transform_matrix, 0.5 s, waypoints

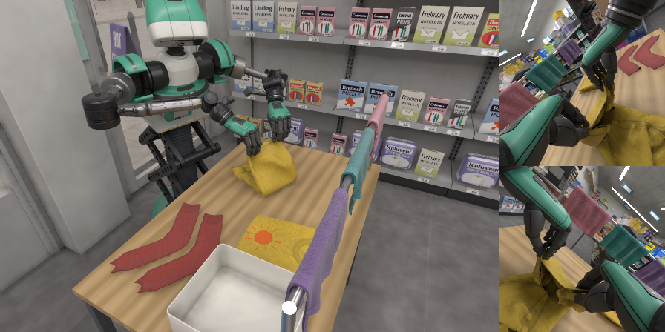R 574 -27 147, 26 11 -96, 88 37 28, 0, tips 15 39 126, 21 55 126, 3 53 126, -13 47 122, -27 49 109. L 565 90 147, 22 -16 -96, -79 55 -27, 0, tips 13 -41 125, 21 -52 126, 4 -53 125, -12 -47 122, -28 -49 109. Base. Camera 1228 -638 666, -62 56 -55, 68 74 -2
right matrix: -0.387 0.884 0.261 0.574 0.922 0.372 0.107 -0.027 -0.003 0.282 -0.959 0.147; gripper: 0.000; thumb: 0.015 0.039 0.126; index: 0.021 0.055 0.126; middle: 0.003 0.053 0.126; ring: -0.013 0.047 0.122; little: -0.027 0.049 0.109
left matrix: -0.576 -0.786 0.223 0.565 -0.817 0.554 -0.158 0.090 0.000 -0.273 -0.962 0.147; gripper: 0.000; thumb: 0.013 -0.041 0.125; index: 0.021 -0.052 0.126; middle: 0.004 -0.053 0.125; ring: -0.012 -0.047 0.122; little: -0.028 -0.049 0.109
base: 0.000 0.000 0.000

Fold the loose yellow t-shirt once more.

right matrix: -0.387 0.885 0.259 0.536 0.922 0.372 0.105 -0.023 -0.003 0.279 -0.960 0.118; thumb: 0.017 0.058 0.119; index: 0.020 0.043 0.122; middle: 0.004 0.049 0.124
left matrix: -0.577 -0.787 0.220 0.527 -0.817 0.555 -0.157 0.094 0.001 -0.270 -0.963 0.119; thumb: 0.016 -0.058 0.119; index: 0.020 -0.042 0.122; middle: 0.004 -0.048 0.123; little: -0.027 -0.049 0.109
